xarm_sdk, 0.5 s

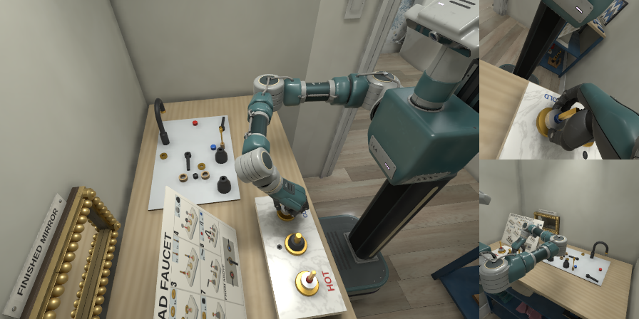R 393 89 83, 2 -1 -100, -97 23 -2, 30, tips 15 24 124, 25 69 125, 6 69 125, -9 41 57, -21 41 52. Base. Camera 566 456 717, -7 -67 -74, -99 12 -2
arm.set_servo_cartesian([393.2, 89.0, 83.1, -178.9, -0.5, -103.4])
arm.set_gripper_position(267)
arm.move_thumb(14.6, 23.6, 124.3)
arm.move_index(24.7, 68.5, 125.4)
arm.move_middle(6.1, 68.9, 125.0)
arm.move_ring(-9.5, 40.9, 57.2)
arm.move_little(-21.4, 40.8, 52.1)
base.move(0.0, 0.0, 0.0)

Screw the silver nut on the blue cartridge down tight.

arm.set_servo_cartesian([392.5, 88.5, 82.5, -179.5, 0.2, -164.3])
arm.set_gripper_position(136)
arm.move_thumb(16.1, 34.9, 121.6)
arm.move_index(23.3, 61.8, 124.2)
arm.move_middle(6.0, 63.7, 123.3)
arm.move_ring(-10.1, 43.6, 55.4)
arm.move_little(-21.1, 41.0, 51.9)
